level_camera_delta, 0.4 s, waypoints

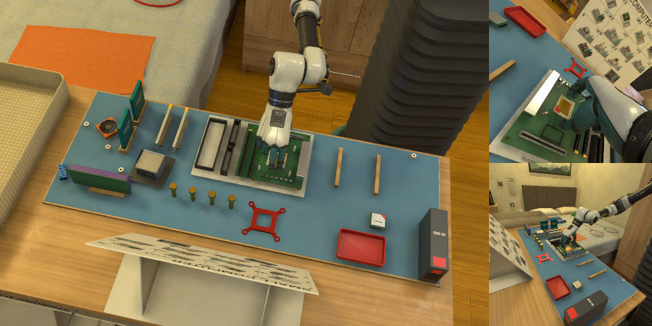R 135 1057 736, 1 100 0, -18 0 -98, 55, tips 15 12 124, 23 82 126, 6 82 125, -10 40 66, -21 39 59. Base. Camera 1113, 4 83 55, 100 -5 0

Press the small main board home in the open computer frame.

R499505500500502500501t500499500i500500500r500500500l500500500 B500500500
